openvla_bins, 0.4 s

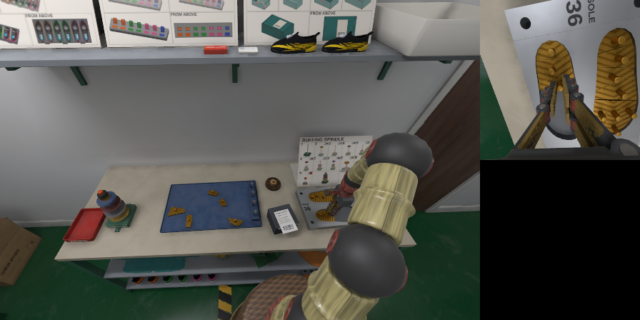R 479 269 992, 0 70 71, 3 -71 70, 10. Base. Camera 951, 0 -70 -71

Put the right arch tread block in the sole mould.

128 127 128 128 128 128 40 128 128 128
